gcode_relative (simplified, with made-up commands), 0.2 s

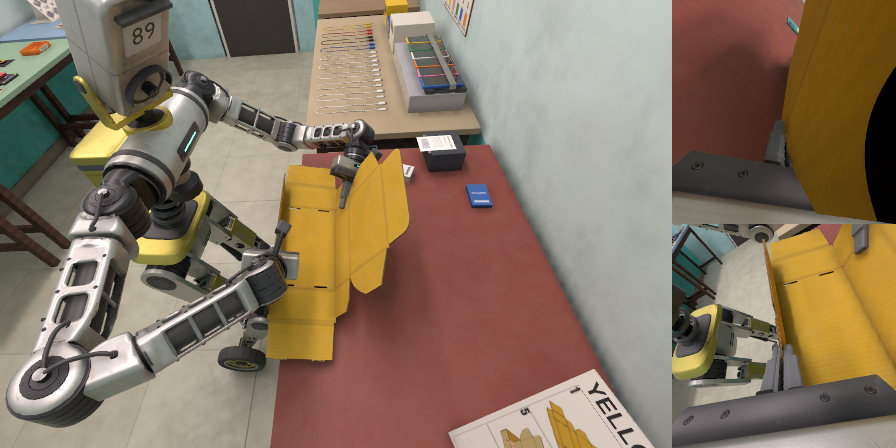R 302 -182 128, -19 74 -64, 97 5 -23, 3. L 461 -10 102, -22 -83 -51, -86 -8 50, 3. Base. Camera 504 -599 731, -8 64 -77, 100 4 -7

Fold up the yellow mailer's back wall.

T1 G91 G1 X12.4 Y10.3 Z-14.8 A-1.7 B0.7 C0.2 S0.4
T2 G91 G1 X3.5 Y8.1 Z-6.9 A-0.7 B-10.2 C-1.2 S0.0
